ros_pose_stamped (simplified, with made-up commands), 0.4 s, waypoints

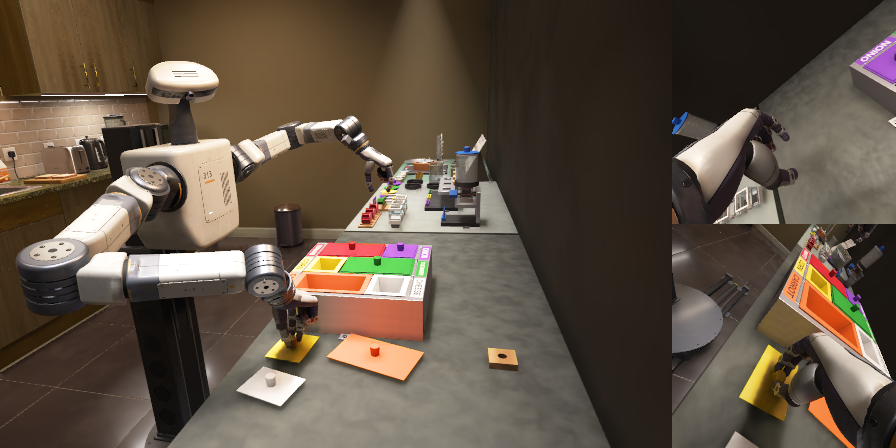R 433 -292 810, 0 0 -100, 9 100 0, 13, tips 15 30 124, 24 59 125, 7 58 125, -10 40 65, -21 39 59. L 521 359 993, 0 0 -100, -100 1 0, 29, tips 11 -14 124, 21 -72 125, 6 -44 74, -9 -40 66, -22 -39 60. Base. Camera 760 -1043 1282, -26 92 -27, 96 26 -6
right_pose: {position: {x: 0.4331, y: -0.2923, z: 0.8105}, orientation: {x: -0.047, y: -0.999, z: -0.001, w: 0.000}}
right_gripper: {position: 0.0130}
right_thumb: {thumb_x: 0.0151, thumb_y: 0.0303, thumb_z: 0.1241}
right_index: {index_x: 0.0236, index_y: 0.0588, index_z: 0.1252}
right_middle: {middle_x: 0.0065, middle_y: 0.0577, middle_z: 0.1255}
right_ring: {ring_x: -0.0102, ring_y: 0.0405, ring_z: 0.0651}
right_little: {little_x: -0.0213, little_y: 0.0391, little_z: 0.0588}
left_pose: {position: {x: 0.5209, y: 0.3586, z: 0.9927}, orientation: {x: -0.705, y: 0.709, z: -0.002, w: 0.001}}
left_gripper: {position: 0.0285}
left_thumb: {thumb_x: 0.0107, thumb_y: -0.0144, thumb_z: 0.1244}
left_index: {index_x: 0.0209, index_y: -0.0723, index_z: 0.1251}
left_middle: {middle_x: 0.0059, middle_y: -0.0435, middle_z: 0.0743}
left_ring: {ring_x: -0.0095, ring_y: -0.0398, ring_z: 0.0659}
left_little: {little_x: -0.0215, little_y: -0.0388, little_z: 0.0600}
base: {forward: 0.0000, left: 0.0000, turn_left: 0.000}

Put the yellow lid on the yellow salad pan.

right_pose: {position: {x: 0.4331, y: -0.2923, z: 0.8379}, orientation: {x: -0.048, y: -0.999, z: -0.001, w: 0.001}}
right_gripper: {position: 0.0000}
right_thumb: {thumb_x: 0.0159, thumb_y: 0.0386, thumb_z: 0.1222}
right_index: {index_x: 0.0229, index_y: 0.0563, index_z: 0.1241}
right_middle: {middle_x: 0.0064, middle_y: 0.0532, middle_z: 0.1237}
right_ring: {ring_x: -0.0102, ring_y: 0.0404, ring_z: 0.0611}
right_little: {little_x: -0.0206, little_y: 0.0398, little_z: 0.0549}
left_pose: {position: {x: 0.5207, y: 0.3588, z: 0.9926}, orientation: {x: -0.705, y: 0.709, z: -0.002, w: 0.001}}
left_gripper: {position: 0.0288}
left_thumb: {thumb_x: 0.0106, thumb_y: -0.0145, thumb_z: 0.1243}
left_index: {index_x: 0.0206, index_y: -0.0729, index_z: 0.1247}
left_middle: {middle_x: 0.0058, middle_y: -0.0435, middle_z: 0.0744}
left_little: {little_x: -0.0214, little_y: -0.0388, little_z: 0.0601}
base: {forward: 0.0000, left: 0.0001, turn_left: 0.000}
